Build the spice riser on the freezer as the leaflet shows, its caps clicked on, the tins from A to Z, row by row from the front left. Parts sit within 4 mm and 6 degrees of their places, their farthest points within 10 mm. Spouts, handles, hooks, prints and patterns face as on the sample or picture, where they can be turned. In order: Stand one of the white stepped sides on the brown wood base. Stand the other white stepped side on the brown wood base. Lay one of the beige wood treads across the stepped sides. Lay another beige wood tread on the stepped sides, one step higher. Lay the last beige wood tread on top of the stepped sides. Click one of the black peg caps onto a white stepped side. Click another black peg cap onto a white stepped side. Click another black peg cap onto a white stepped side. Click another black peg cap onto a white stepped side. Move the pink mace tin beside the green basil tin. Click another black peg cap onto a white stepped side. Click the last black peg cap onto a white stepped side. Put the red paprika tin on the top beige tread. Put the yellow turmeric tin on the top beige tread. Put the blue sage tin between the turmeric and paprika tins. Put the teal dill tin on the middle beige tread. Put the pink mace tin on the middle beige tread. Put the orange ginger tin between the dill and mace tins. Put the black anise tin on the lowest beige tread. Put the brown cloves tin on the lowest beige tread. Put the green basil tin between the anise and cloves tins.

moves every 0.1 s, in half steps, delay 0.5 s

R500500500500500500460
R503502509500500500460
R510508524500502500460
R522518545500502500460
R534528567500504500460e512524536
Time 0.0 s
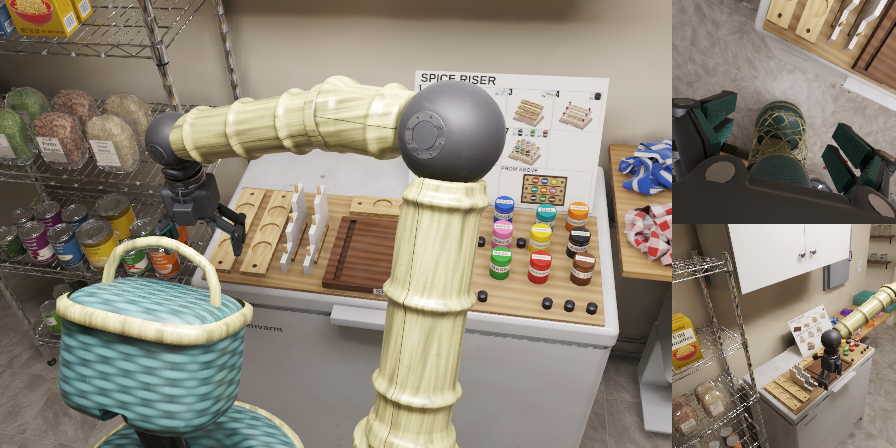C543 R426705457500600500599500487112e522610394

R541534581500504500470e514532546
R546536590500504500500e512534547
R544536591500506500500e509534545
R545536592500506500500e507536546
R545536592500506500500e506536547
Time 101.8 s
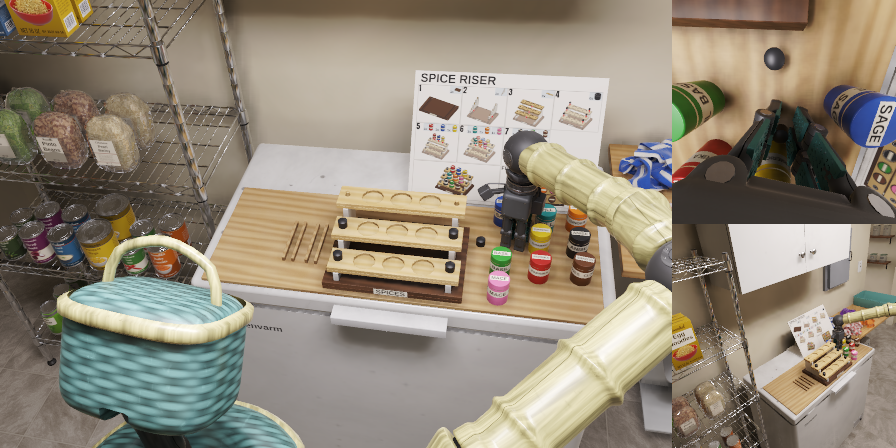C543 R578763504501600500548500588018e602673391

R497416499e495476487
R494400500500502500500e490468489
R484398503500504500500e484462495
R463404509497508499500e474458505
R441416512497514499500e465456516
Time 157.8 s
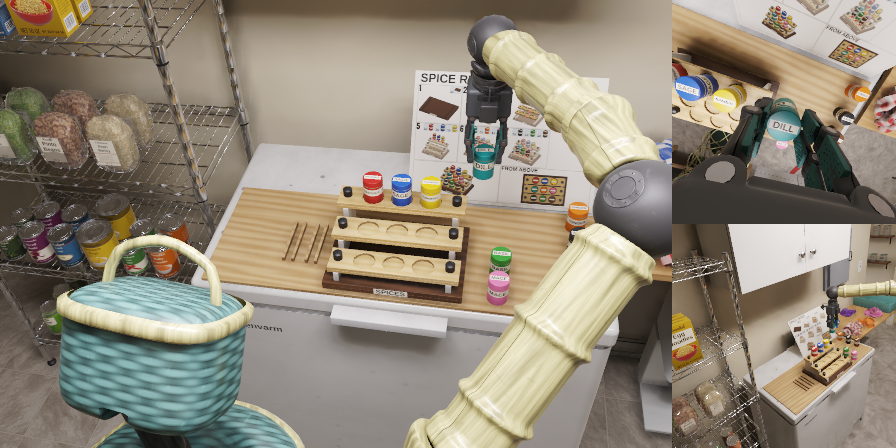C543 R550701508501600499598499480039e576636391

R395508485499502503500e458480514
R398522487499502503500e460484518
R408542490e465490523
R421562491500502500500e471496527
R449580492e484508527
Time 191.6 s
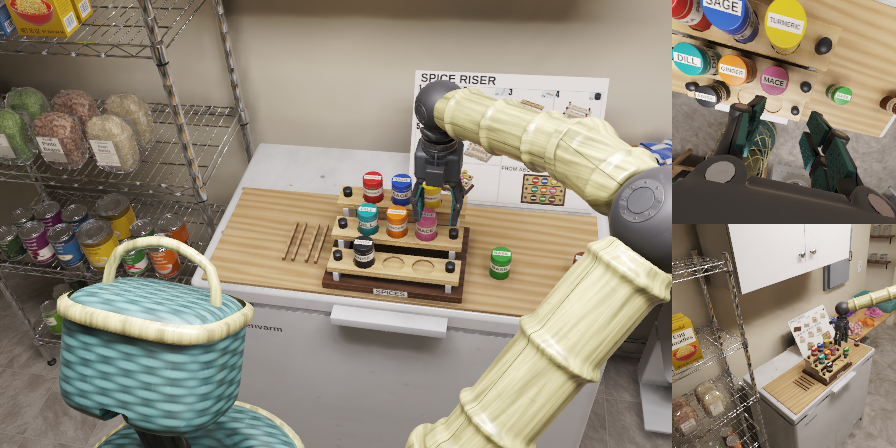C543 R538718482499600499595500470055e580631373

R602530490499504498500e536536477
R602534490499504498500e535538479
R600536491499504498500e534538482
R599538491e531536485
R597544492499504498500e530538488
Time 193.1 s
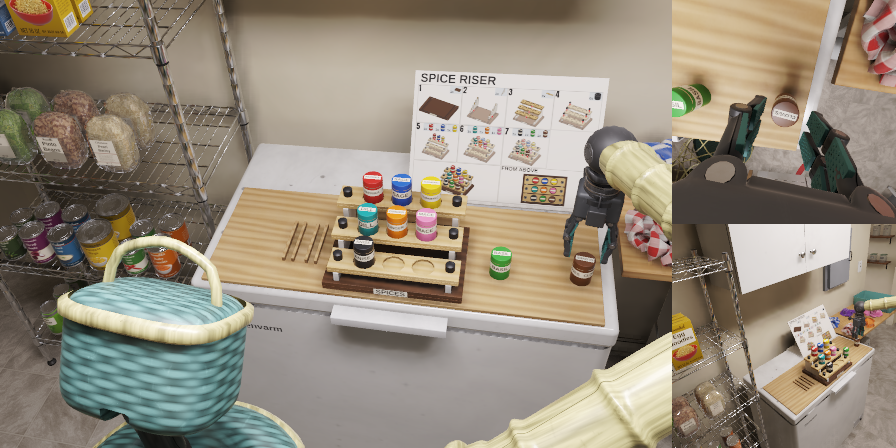C543 R606744475500600499593500462055e605656359

R499512498e506510500
R497524499500498500500e508516504
R498534501
R498536501
R498524501
R497512499
R499504498
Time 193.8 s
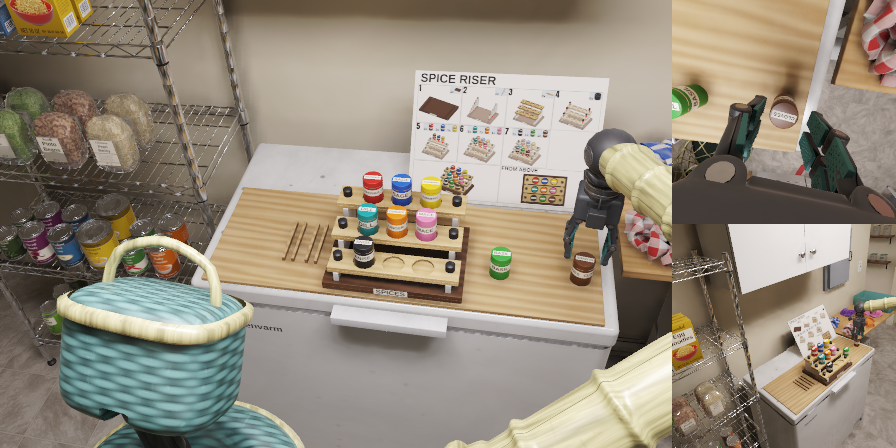C543 R606745475500600499593500462055e606658359

hold
R498500501500500500480
hold
hold
hold
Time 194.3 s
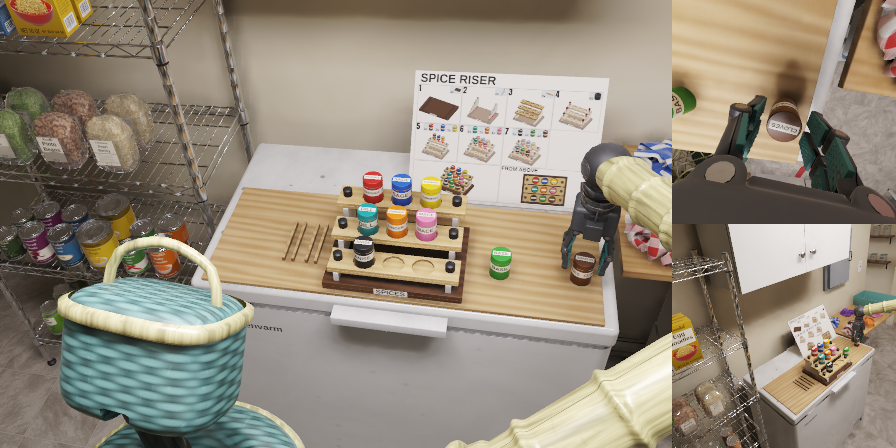C543 R606752475500600499593500463055e607659361

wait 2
R499482498
R497466499
R494456500500494500500e497492492
R487458500500488500500e499494492
R479466501500478500500e498494494
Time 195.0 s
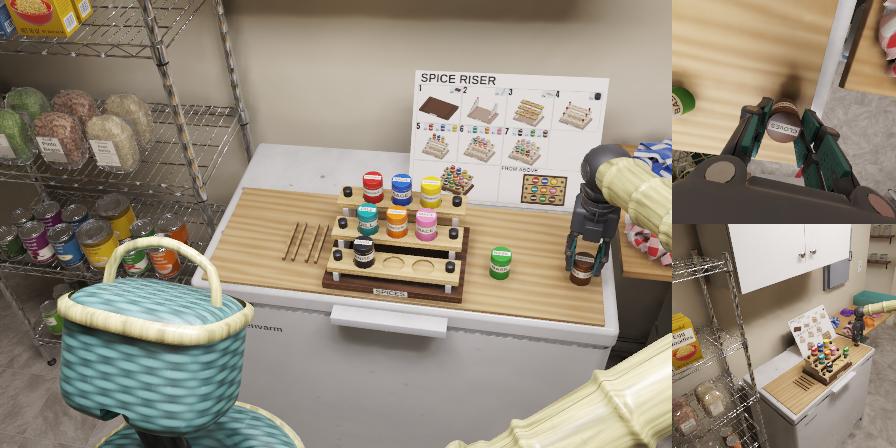C543 R606752475500600499593500463039e607659361

R471472502500470500500e499496496
R466474501500464500500
R466474501500462500500
R466476501500462500500
R466480501500462500500
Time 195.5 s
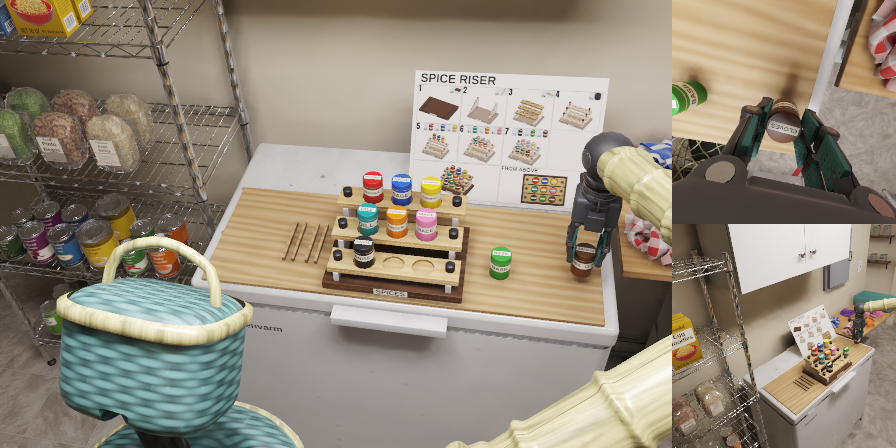C543 R604743475500600499596500472039e606657359

R466480501500462500500e503504501
R466480501500464500500
R466482501500462500500
R466482501500462500500
R466482501500462500500
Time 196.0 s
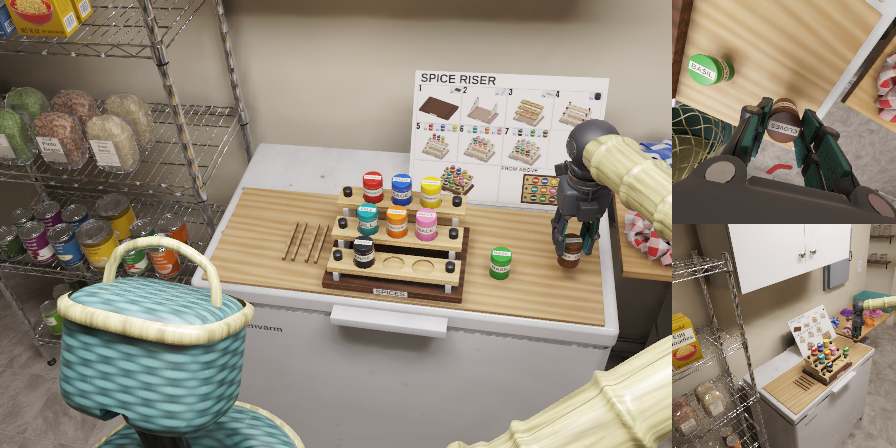C543 R596738476500600499600500503039e605656358

R466484501500462500500e501504504
R466484501500462500500
R466484501498464501500
R465484502499464503500
R465486502500462500500
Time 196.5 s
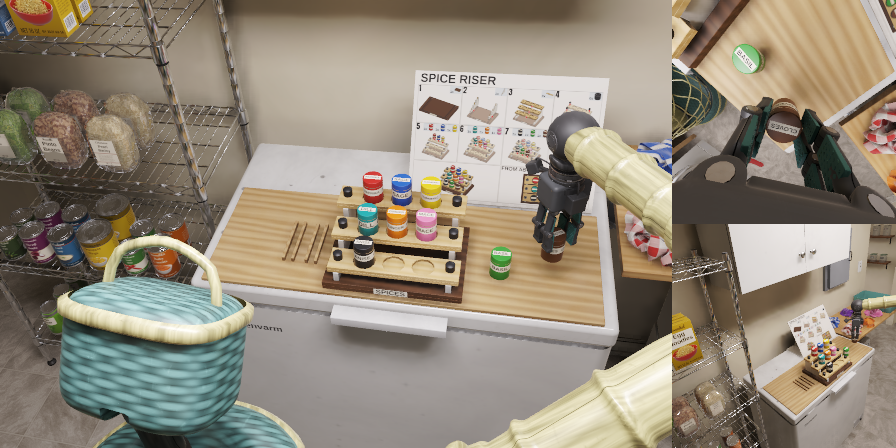C543 R586732476501600500591500541039e605656359

R466486501500462500500e501504504
R468484500500462500500
R468486500501462502500
R466486499500462500500
R464486500500462500500
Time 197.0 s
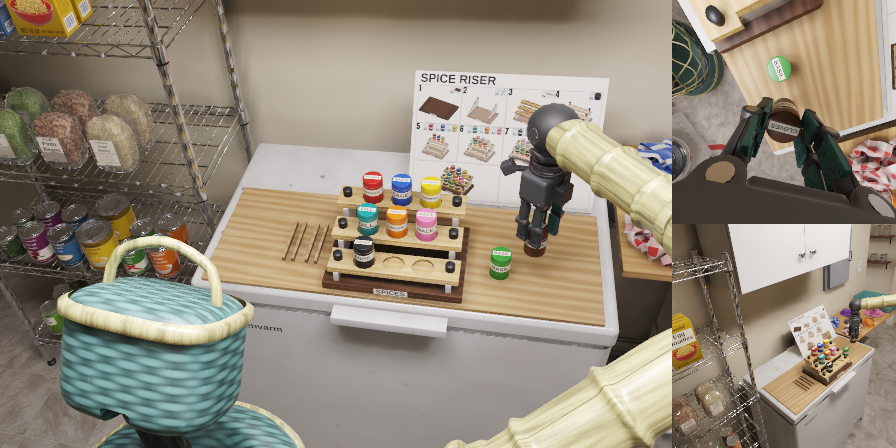C543 R577729477501600499571500570039e604655361

R465488502500462500500
R466488501500462500500
R468488500500462500500e499504511
R466488501501464502500
R466488501501464502500
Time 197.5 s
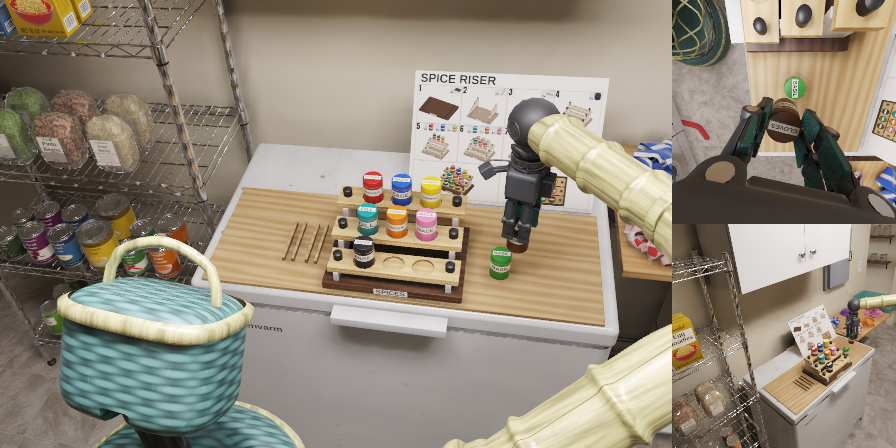C543 R568725477501600500542500591039e604655363

R466490501500462500500
R466490501500462500500
R466490501500462500500
R466490501500462500500e496502514
R466492501500462500500e497504516
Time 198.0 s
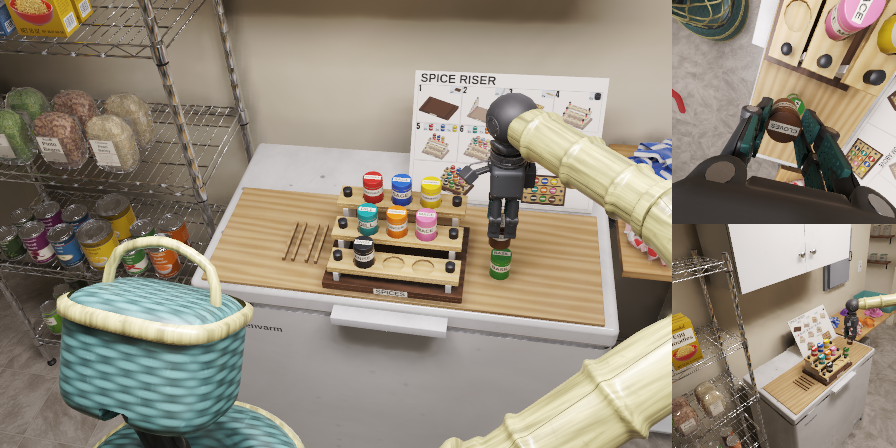C543 R560722477500600500508500600039e603655365

R466492501500462500500e496502514
R466492501500464500500
R466492501501462502500
R466494501501462502500
R466496501500462500500
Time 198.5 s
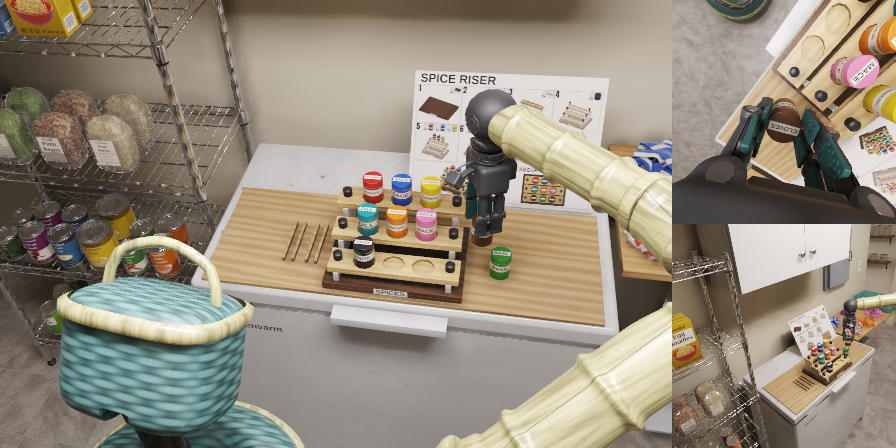C543 R552720477501600500476500597039e601654369

R466496501500462500500
R465496502500462500500
R466500501500464500500e496506518
R466502501500464500500
R468504500500462500500
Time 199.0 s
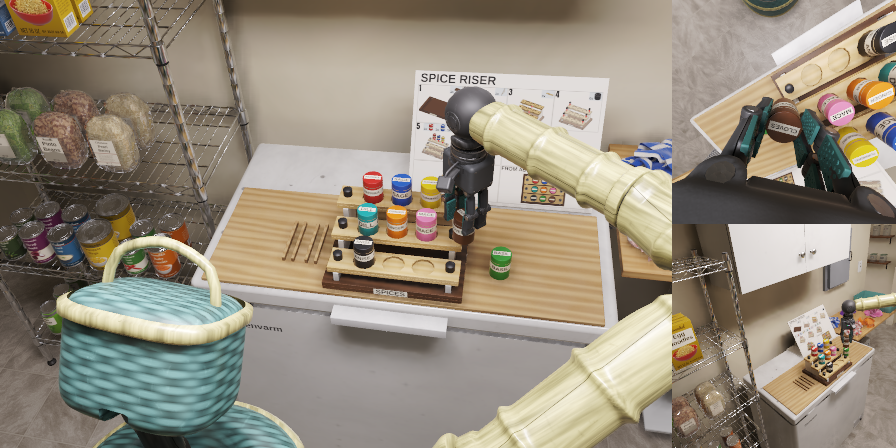C543 R543718478500600500443500582039e600654373

R466504501500462500500
R466510501500462500500
R466518501501464502500
R473530501501468502500
R479542501500476500500e503518520
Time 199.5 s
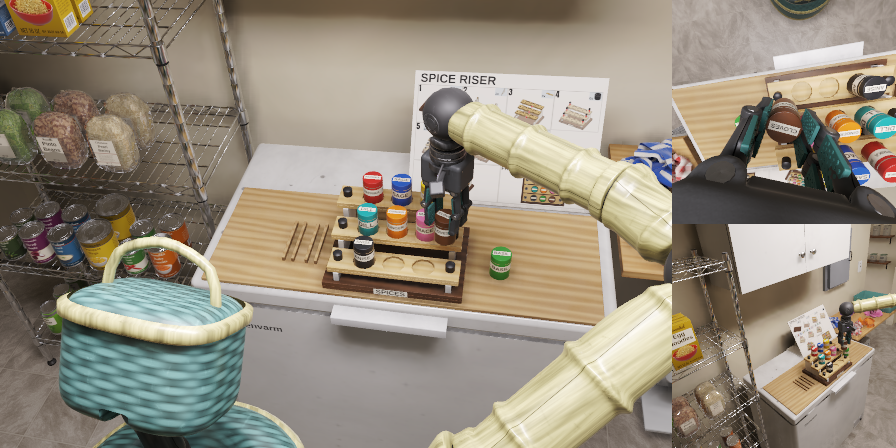C543 R534718478501600501418500557039e598654377

R487554500500486500500e507522519
R496560499e507522514
R500548500e505516509
R499530498e502510506
Re501504502
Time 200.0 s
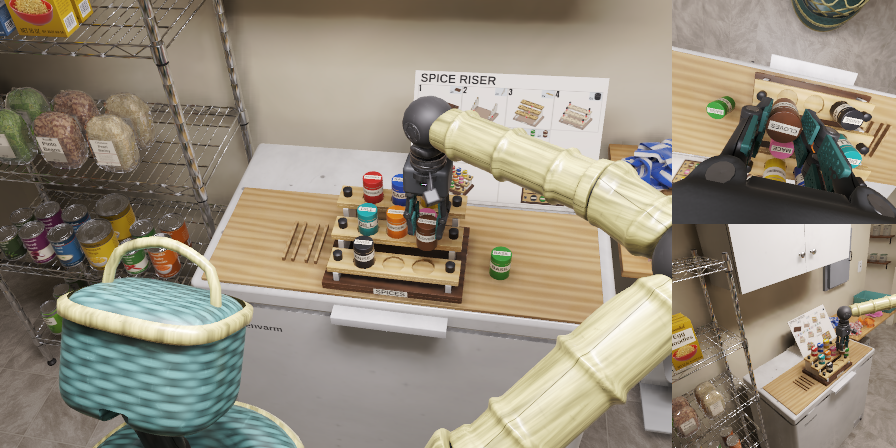C543 R526724479500600501404500528039e597656382

R499502498
hold
hold
hold
R498502501
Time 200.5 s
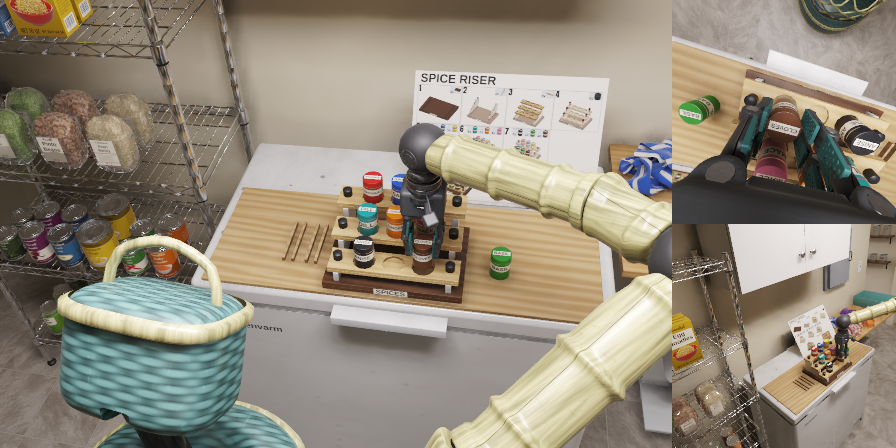C543 R525736479500600501403500524039e598660385

R498506501499500498500
R500510500
R500510500
R500508500
R500508500
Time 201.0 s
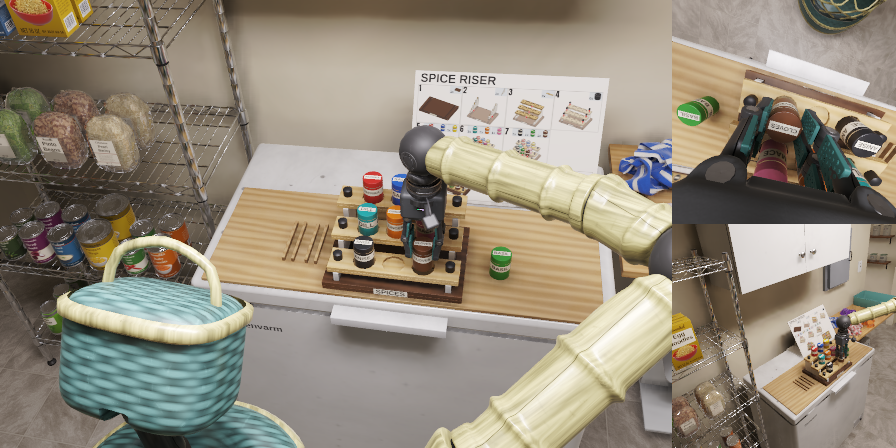C543 R525737479500600501403500524039e598660385

R497510499
R497508499
hold
R498502501
hold
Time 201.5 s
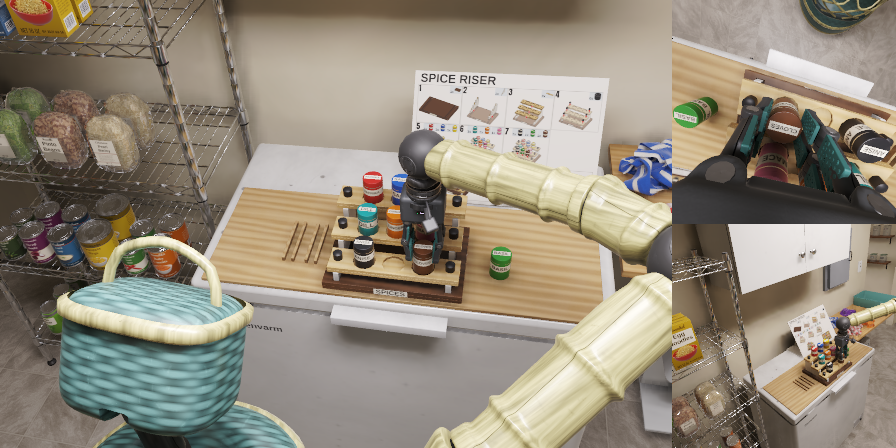C543 R525739479501600500403501524039e598660385

hold
R500500500
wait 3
R498500501500500500510
R498500501500500500508
hold
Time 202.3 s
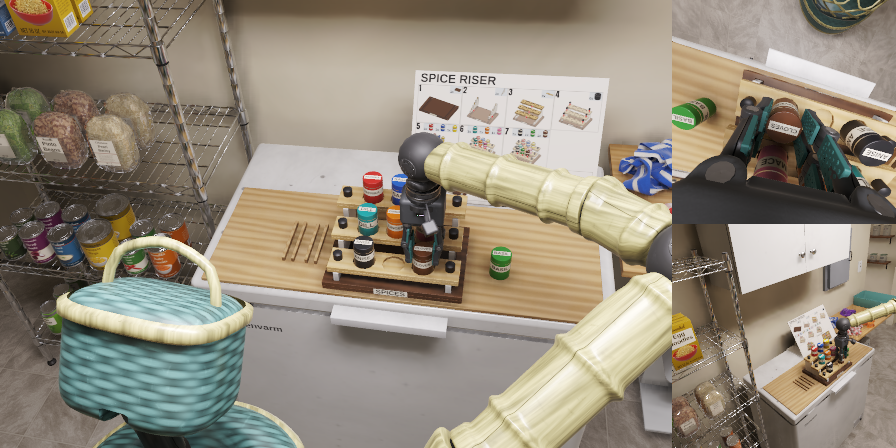C543 R525740479501600500403500524039e598661386

hold
R499492498
R499478498
R500458500
R501430502
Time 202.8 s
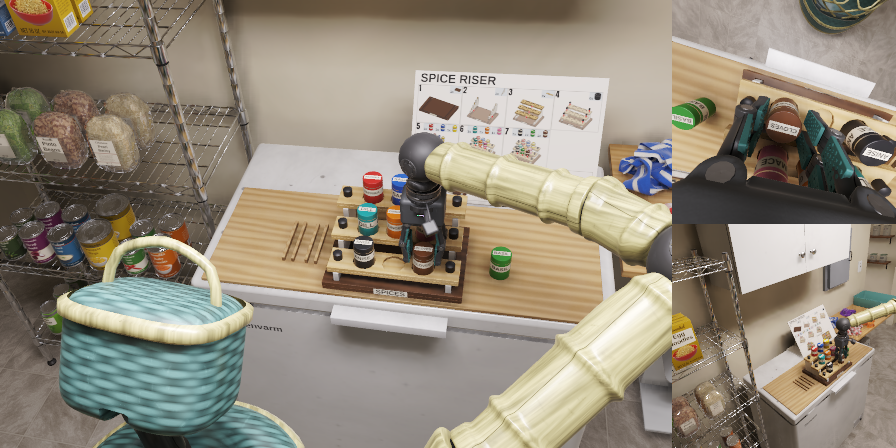C543 R525740479501600500403500524047e598661386

R511412502500500500509e497480480
R533416503e506490475
R560440507e515502471
R584482509e524520473
R595518512e531534474
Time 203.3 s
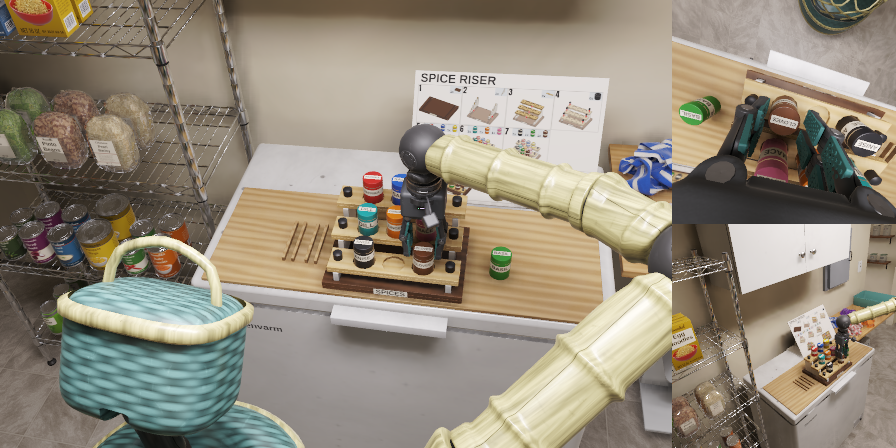C543 R526731479500600501403500524047e597658384

R595544512e533542478
R589560512e531544481
R580568511e526544485
R570570507e523542488
R555566506e519536493
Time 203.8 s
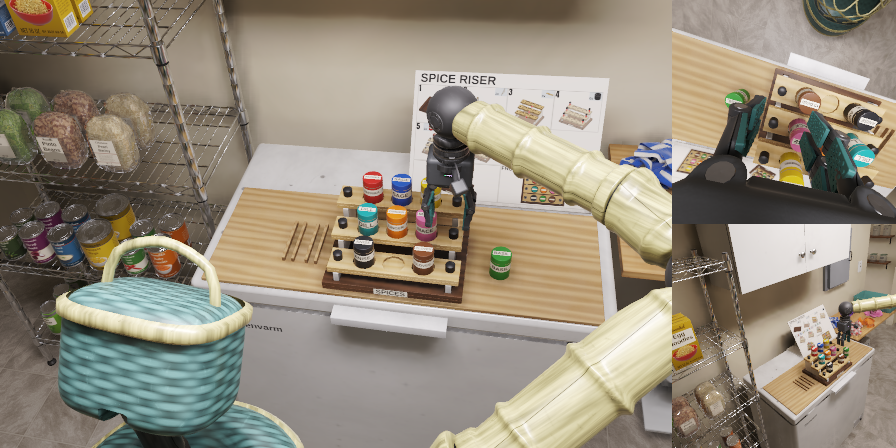C543 R545722481500600500403500524056e603660376

R535554505
R518536502
R506520500
hold
hold
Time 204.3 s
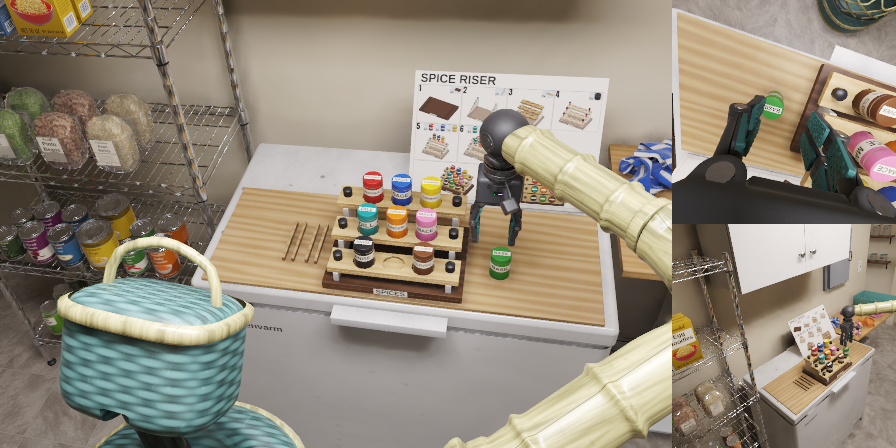C543 R563738483500600500403500524056e610672372

hold
hold
hold
hold
R496498501
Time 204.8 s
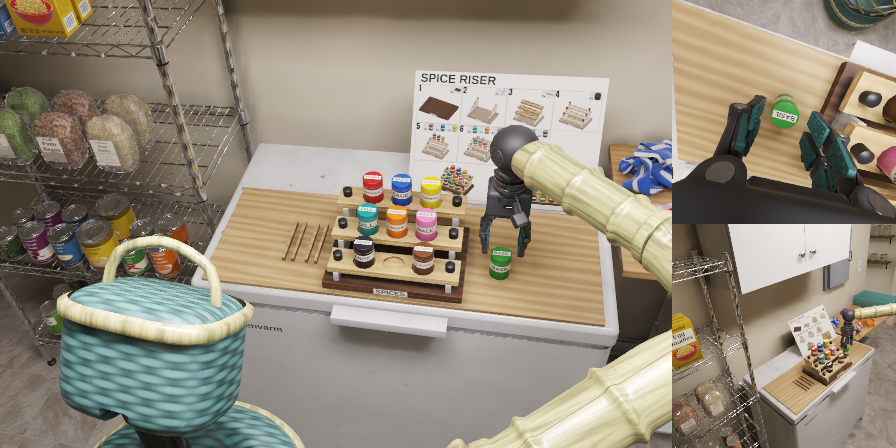C543 R566744483500600500403500524056e611674372

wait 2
R499500498
hold
R499510498
R498524501
R498536501
R498538501
R497528499
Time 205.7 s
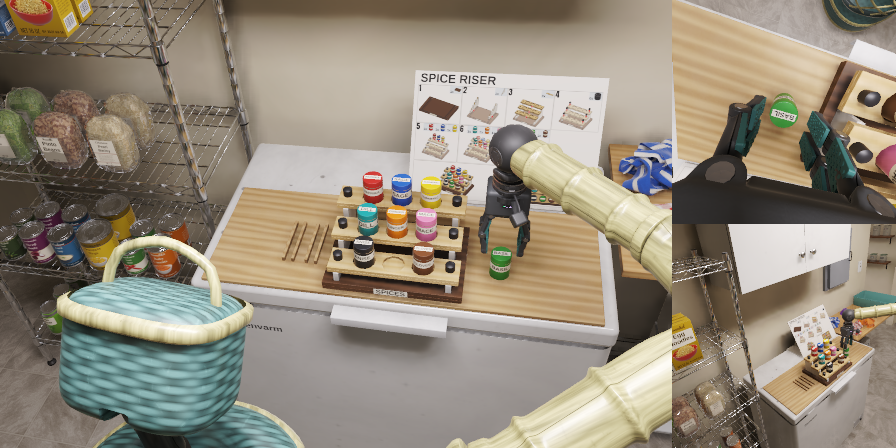C543 R566744483500600500403500524056e611674372

R499516498
hold
R498502501
R498500501500500500479
hold
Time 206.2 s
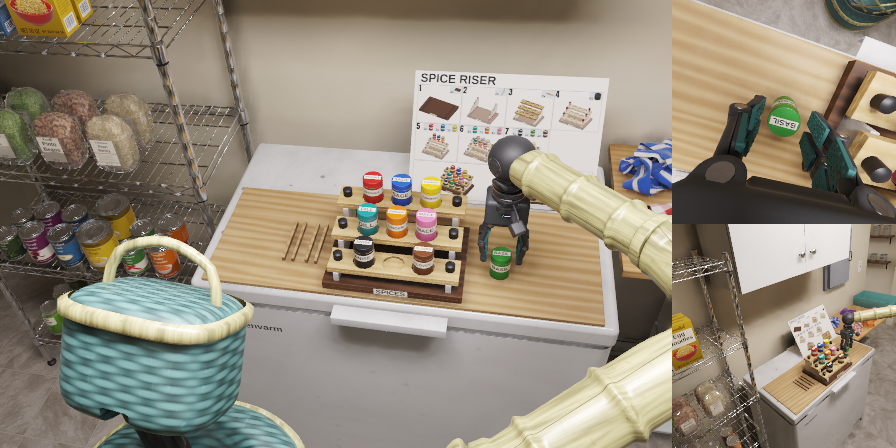C543 R566752483500600500403500524056e611676373

hold
hold
R497498499
R497486499e503504497
R498468501
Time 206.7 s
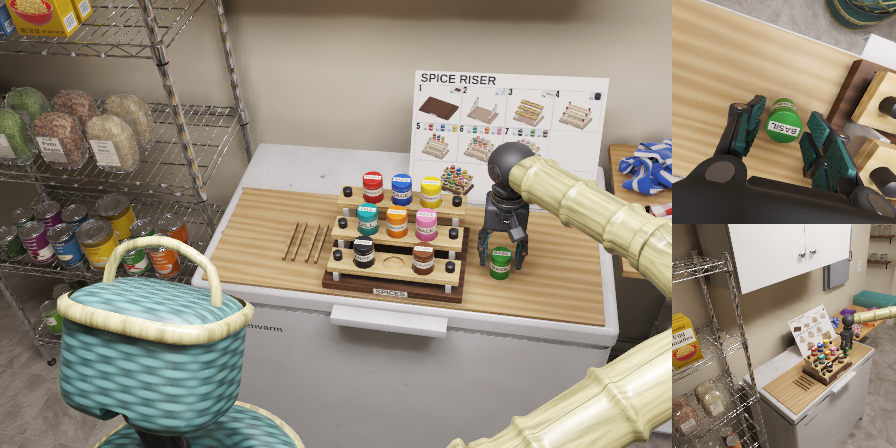C543 R566753483500600500403500524043e611676374

R498440501
R496416499
R482400498
R470398500e484464501
R453404499
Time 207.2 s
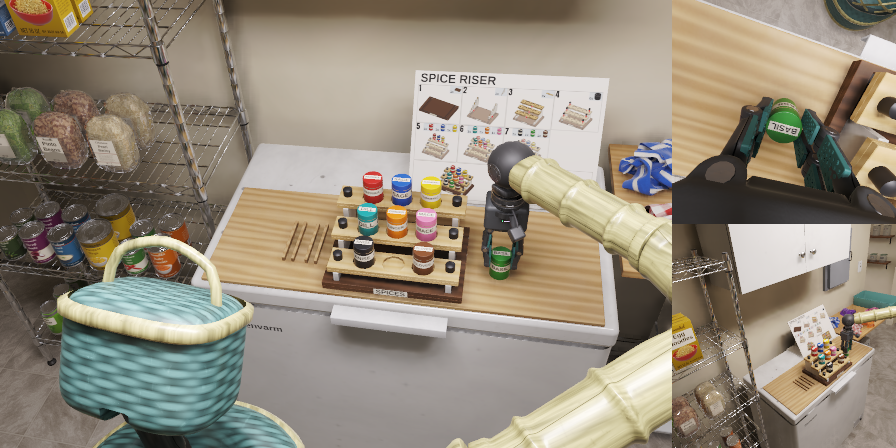C543 R566751483500600500403500524039e611676373

R440412497
R425422498
R415434498
R406448499e463458528
R400460499e462464532
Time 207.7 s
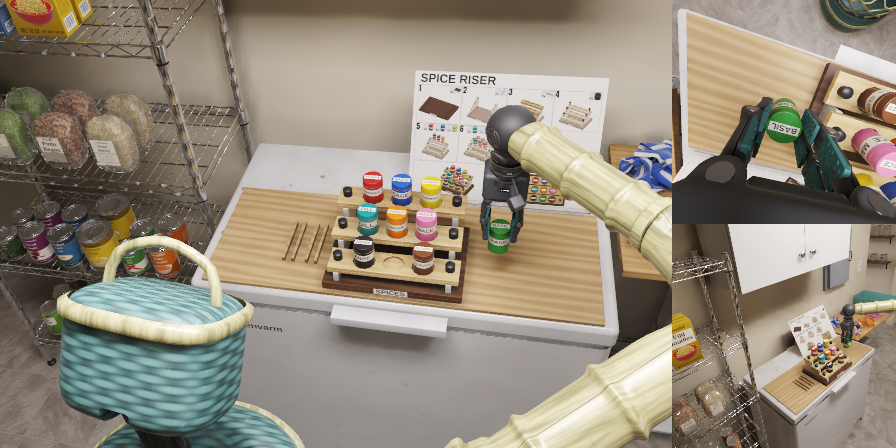C543 R561727483500600501403500524039e607667372

R396480498
R393498497
R400524499
R413550498e472492541
R436578499e486510539
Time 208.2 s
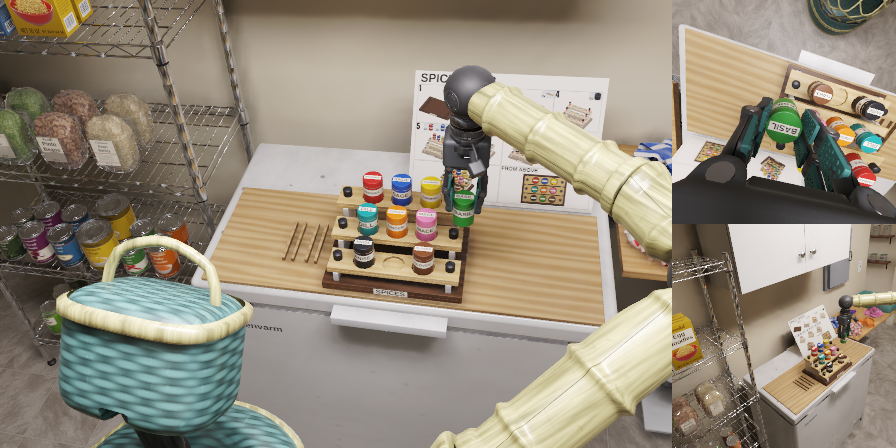C543 R540709483501600500403501524039e597654379

R462594500e497520533
R483590500e504526524
R496576499e506524517
R499554498e506518511
R500532500e505512507
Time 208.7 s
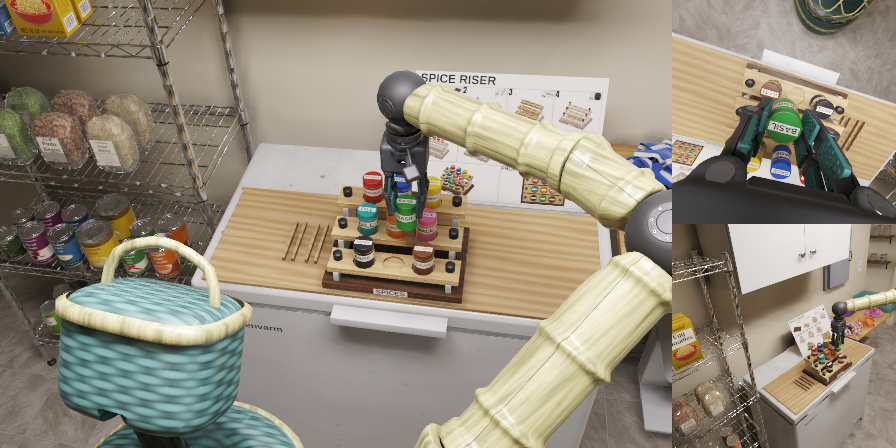C543 R513715482501600500403501524039e588649390

R500516500
hold
hold
hold
hold
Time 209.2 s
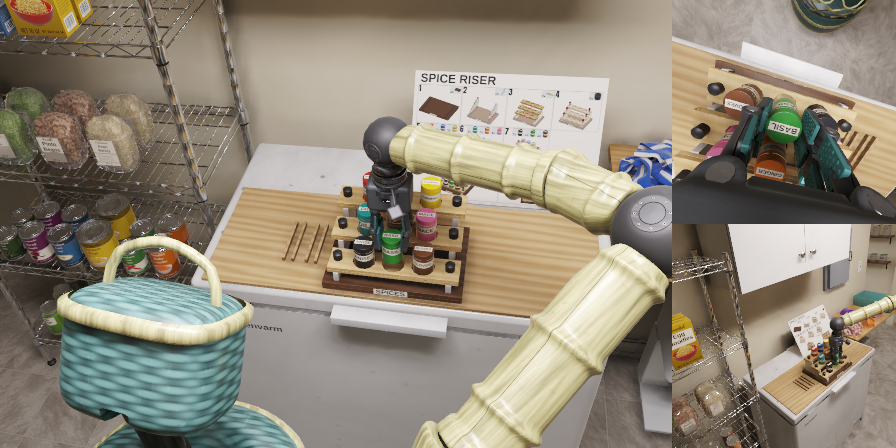C543 R510735482500600500403500524039e589654394

R500504500
R500508500
R500510500502498499500
R500510500
R499508498500500500500
R500508500
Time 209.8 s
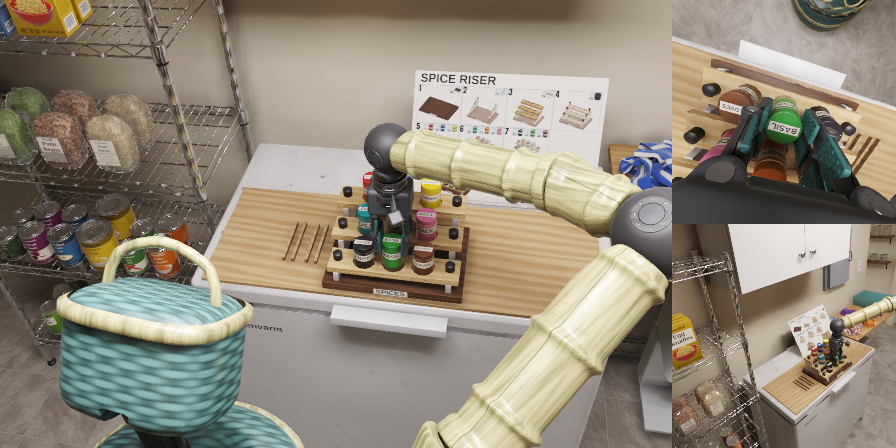C543 R510737482500600500403500524039e589654395

R500510500
R500508500
hold
hold
R498502501500500500510
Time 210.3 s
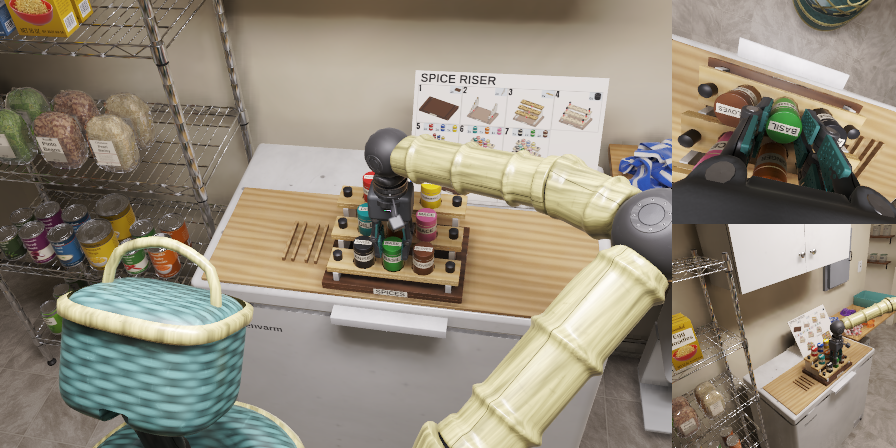C543 R510739482500600501403500524039e589655395

R498502501500500500508
hold
hold
R499492498
R499478498
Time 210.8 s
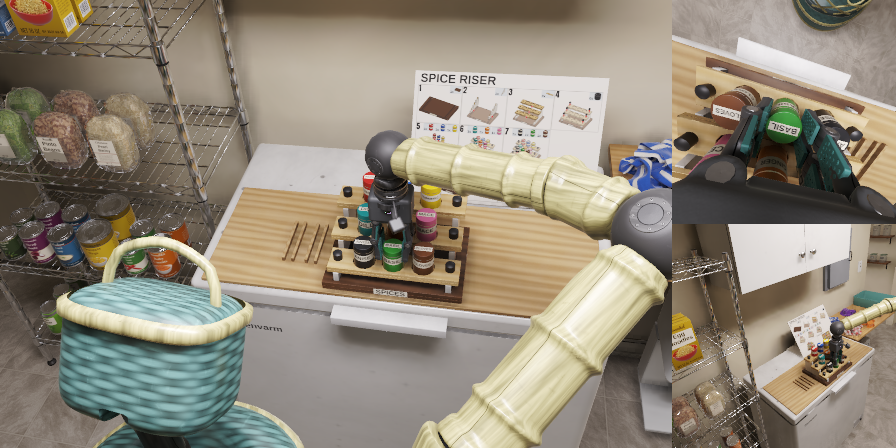C543 R511740482500600501403500524039e589655395

R499458498
R499436492
R497422480500500500540e503480472
R500414462500500500540e510480461
R501412447500500500540e512478449
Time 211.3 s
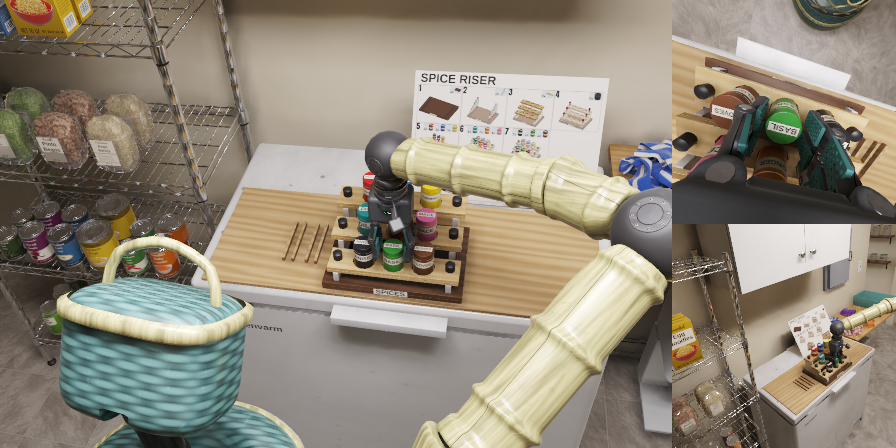C543 R510739482500600501403500524049e589655395

R502412438499500498540e513478445
R501414434499500498523
R501416434
R499424437498500501500
R500434445
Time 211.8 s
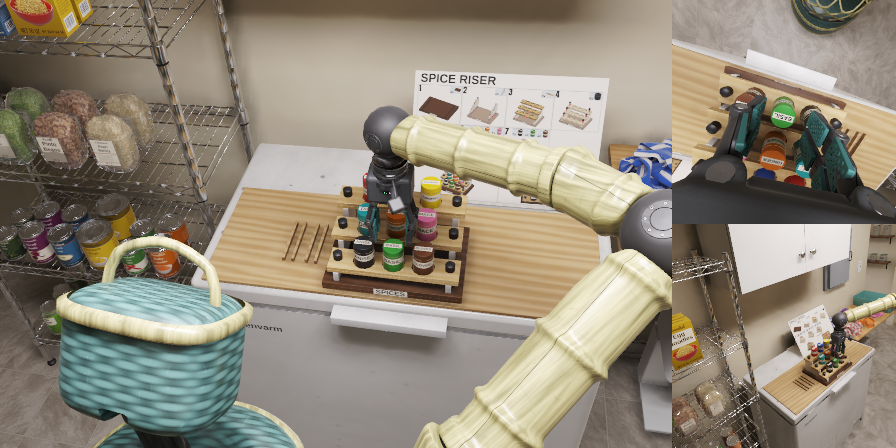C543 R511718475500600501403500524089e591649385

R500450458
R498468471
R499484484
R500494494
hold
